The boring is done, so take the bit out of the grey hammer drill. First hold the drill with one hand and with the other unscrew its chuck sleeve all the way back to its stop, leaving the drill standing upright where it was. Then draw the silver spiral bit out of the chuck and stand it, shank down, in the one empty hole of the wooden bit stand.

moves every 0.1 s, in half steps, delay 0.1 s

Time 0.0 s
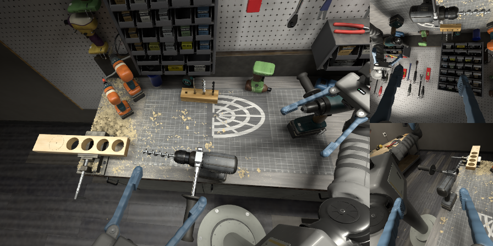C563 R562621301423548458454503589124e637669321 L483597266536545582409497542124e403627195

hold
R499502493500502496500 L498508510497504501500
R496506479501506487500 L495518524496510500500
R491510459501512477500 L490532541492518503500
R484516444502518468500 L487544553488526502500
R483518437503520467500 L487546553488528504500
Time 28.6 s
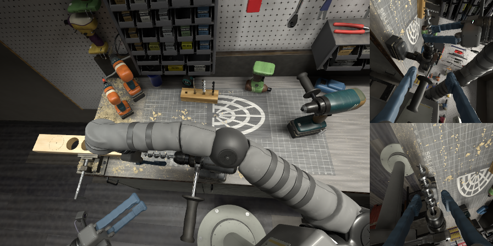C563 R462671302548588504514488598046e514612289 L449655261575515564503402520068e416696156

hold
R500500500500500500463
hold
hold
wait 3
R493496501501500507500
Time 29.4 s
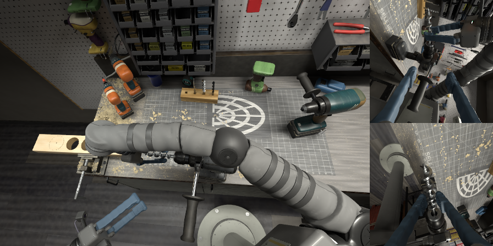C563 R462672302548588505513488598020e514612289 L449655261575515564503402520068e416696156

R486492503503500514500
R470486505504500523500
R454482507503500529500
R436480508504500532500
R427482515509502532500
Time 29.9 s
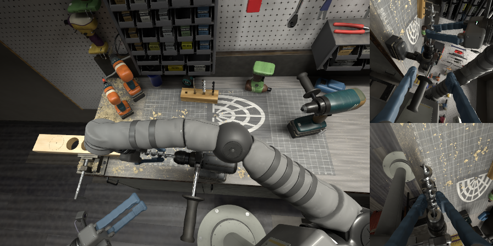C563 R458670302539592506514487598020e516611292 L449655261575515564503402520068e416696156

R438490531523514533500
R459496548537528537500e532498543
R483504569549540539500
R498506584554544542500
R511512595556546542500
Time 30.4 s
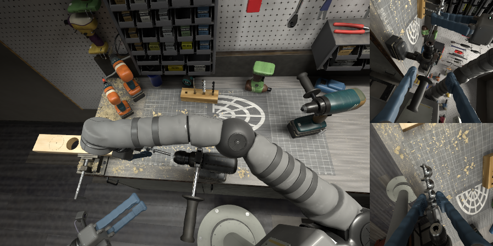C563 R448668309518596520530475592020e519611297 L449655261575515564503402520068e416696156

R520516603556548542500
R530520612556548542500
R538522619555548540500
R544524624557548541500
R548526630557548541500e538508535
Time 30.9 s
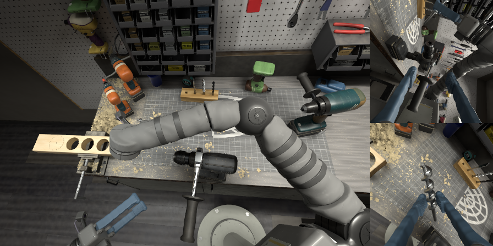C563 R451672330503585552566458563020e532611311 L449655261575515564503402520068e416696156

R553526634557548541500e528500522
R557528636557548541500e516502513
R559528636557548541500e500506504
R560530635557548541500e490524503
R558528634557548541500
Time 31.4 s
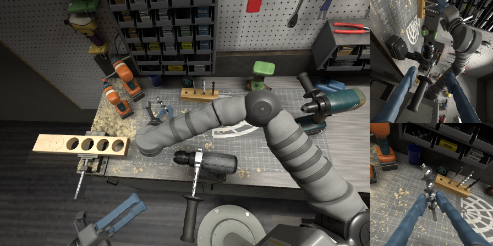C563 R462677357505560580591464521020e537613316 L449655261575515564503402520068e416696156

R556528629557548541500
R553528625558548539500e454570490
R549526619556546538500e446584484
R540524607544536529500
R532524595530524521500
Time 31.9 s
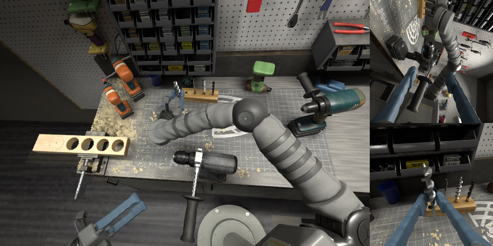C563 R473684383523529593597491479020e531624315 L449655261575516564503402521068e416696156

R522522578
R516518563
R508510540
hold
hold
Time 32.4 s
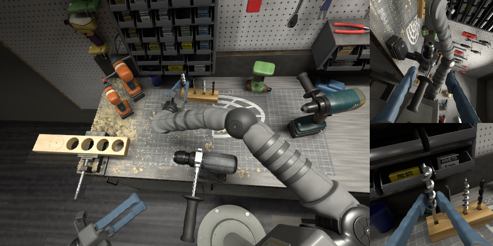C563 R478688399530519593595503469020e529636316 L449655261575516564503402520068e416696156

hold
hold
R499508502497502501500
R500514504496502500500
R500520504492500499500
R500520504492500499500
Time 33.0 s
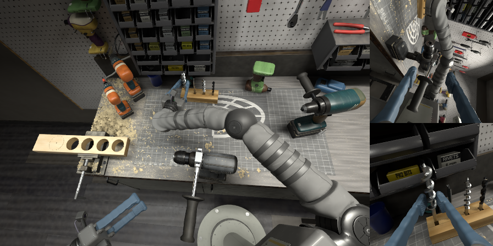C563 R478689400531521593595503468020e528637316 L449655261575515564503402520068e416696156

hold
hold
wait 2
R499502502
R499506502499500497500
R499510502
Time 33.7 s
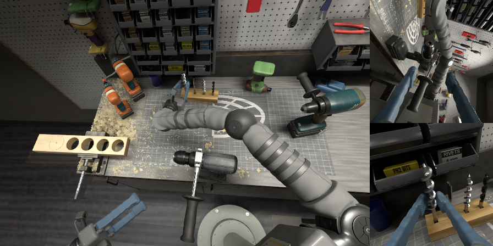C563 R478691400531524592595501468020e529639317 L449655261575515564503402520068e416696156

R499514502496500498500
R501516503496500500500
R501516503496500500500
R501514503496500500500
R501514503496500500500
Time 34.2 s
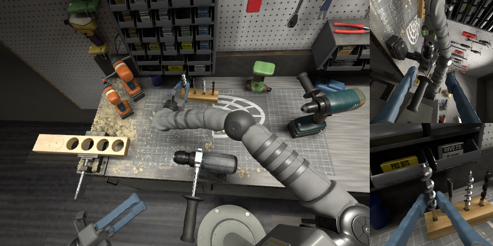C563 R478694401531526592595500468020e528641317 L449655261575515564503402520068e416696156

R500514504496500500500
R500516504496500500500
R500516504496500500500
R501516503
R501514503496500500500
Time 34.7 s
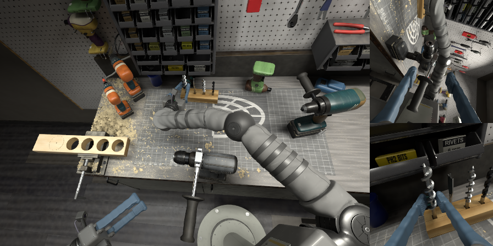C563 R478697402531528591595499468020e528643317 L449655261575515564503402520068e416696156

R499514502
R499514502
R500516500497500501500
R500516500
R499516502497498501500
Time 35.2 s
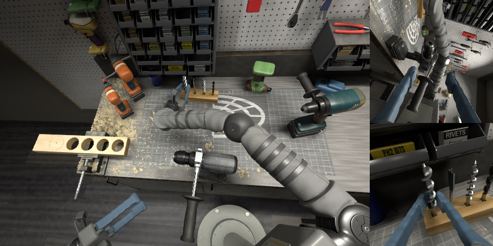C563 R478700402531530590595498468020e528645317 L449655261575515564503402520068e416696156

R499516502
R499514502497500501500
R501500498500500500500
hold
hold
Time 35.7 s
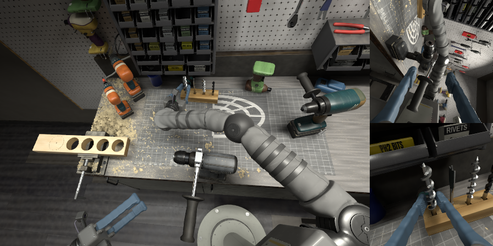C563 R478702403531531590595499468020e528646317 L449655261575515564503402520068e416696156

hold
hold
hold
R500500500500500500518
hold
hold
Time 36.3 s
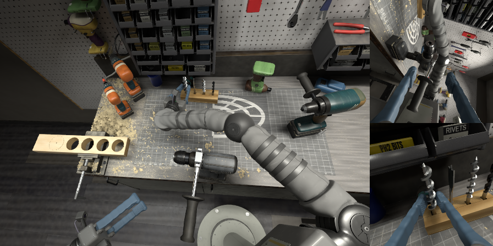C563 R478702402531531590595499468021e529646317 L449655261575515564503402520068e416696156

hold
hold
hold
R496492490
R491480470497496501500
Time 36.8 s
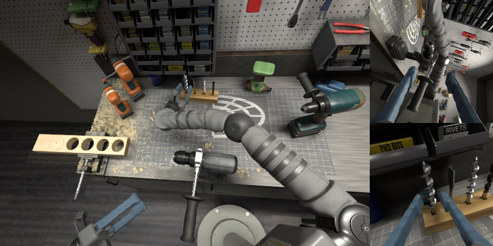C563 R478702402531531590595499468038e529646317 L449655261575515564503402520068e416696156

R487460447492490503500
R489438426485482505500
R493416417481476505515
R502402416478472506500
R506402427481474505522
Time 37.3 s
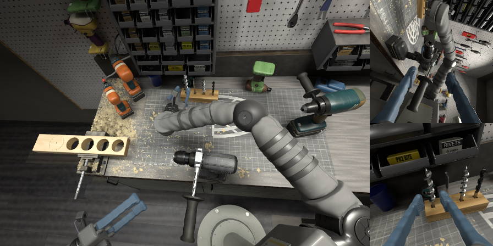C563 R476692390521538590598499478038e534631320 L449655261575515564503402520068e416696156

R511414442483480504500
R510438461488488502500
R506464479493494501500
hold
R501496498
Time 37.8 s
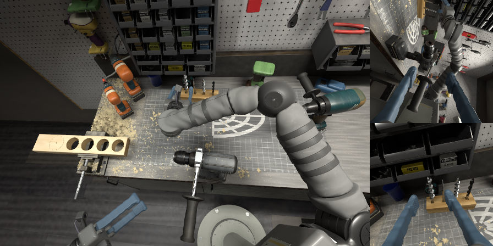C563 R477678381509547588599500490060e548613323 L449655261575515564503402520068e416696156

hold
hold
hold
hold
hold
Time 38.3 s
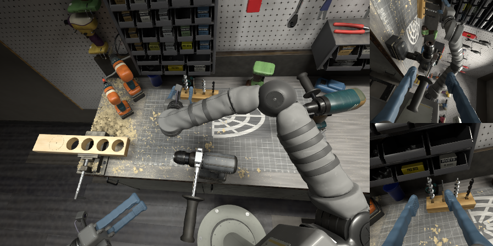C563 R477677381509547588599500490060e548613323 L449655261575515564503402520068e416696156

hold
hold
hold
hold
hold
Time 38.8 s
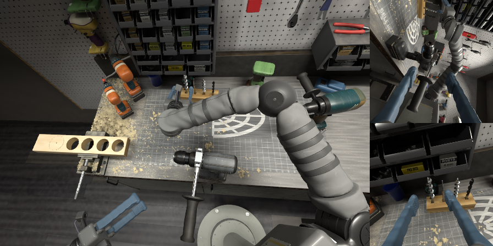C563 R477677381509547588599500490060e548613323 L449655261575515564503402520068e416696156

done
